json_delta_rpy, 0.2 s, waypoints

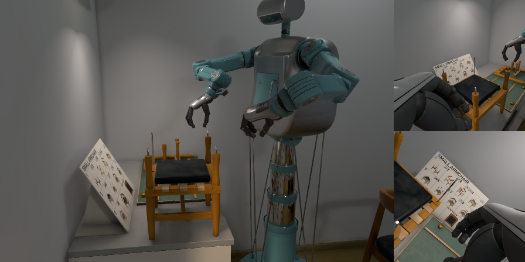R 429 -13 1102, -1 1 -100, 98 -21 -1, 34, tips 15 22 124, 24 71 125, 6 72 125. L 404 493 1174, -29 -53 -80, -83 55 -7, 8, tips 15 -35 124, 24 -58 125, 6 -59 125. Base. Camera 840 1321 1387, -28 -93 -22, -96 29 -1

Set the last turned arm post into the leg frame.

{"right": {"position": {"x": 10.5, "y": -100.1, "z": -32.8}, "rotation": {"roll": 0.1, "pitch": 0.0, "yaw": -5.2}, "thumb": {"thumb_x": 0.3, "thumb_y": 0.5, "thumb_z": 0.1}, "index": {"index_x": 0.0, "index_y": 0.1, "index_z": 0.0}, "middle": {"middle_x": 0.0, "middle_y": 0.1, "middle_z": 0.0}}, "left": {"position": {"x": -0.4, "y": -0.1, "z": -0.9}, "rotation": {"roll": 0.2, "pitch": 0.2, "yaw": 0.4}, "grip": 0.09, "thumb": {"thumb_x": -0.1, "thumb_y": 0.5, "thumb_z": -0.6}, "index": {"index_x": 0.0, "index_y": -0.2, "index_z": 0.1}, "middle": {"middle_x": 0.0, "middle_y": -0.4, "middle_z": -0.6}}, "base": {"forward": 0.3, "left": 0.6, "turn_left": 0.0}}
